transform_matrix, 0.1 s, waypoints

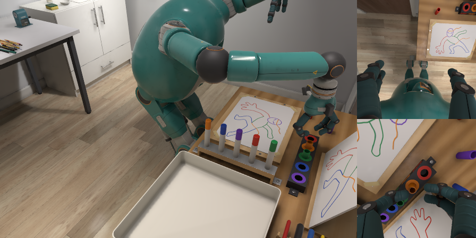R 614 -277 873, 7 6 -100, 70 71 9, 27, tips 0 -23 129, 12 22 131, -12 21 131. L 371 23 1129, 0 0 -100, 0 -100 0, 126, tips 0 75 145, 12 -74 147, -12 -74 147. Base. Camera 594 -1041 1424, -42 68 -60, 86 51 -1
right matrix: -0.708 0.703 0.072 0.614 0.707 0.705 0.056 -0.277 -0.012 0.091 -0.996 0.873; gripper: 0.027; thumb: 0.000 -0.023 0.129; index: 0.012 0.022 0.131; middle: -0.012 0.021 0.131
left matrix: 1.000 0.001 0.002 0.371 0.001 -1.000 0.000 0.023 0.002 0.000 -1.000 1.129; gripper: 0.126; thumb: 0.000 0.075 0.145; index: 0.012 -0.074 0.147; middle: -0.012 -0.074 0.147
base: 0.000 0.000 0.000

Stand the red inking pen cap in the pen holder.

right matrix: -0.712 0.699 0.066 0.616 0.702 0.708 0.077 -0.250 0.007 0.101 -0.995 0.869; thumb: 0.000 -0.022 0.129; index: 0.012 0.021 0.131; middle: -0.012 0.022 0.131
left matrix: 1.000 0.000 0.000 0.372 0.000 -1.000 0.000 0.023 0.000 0.000 -1.000 1.128
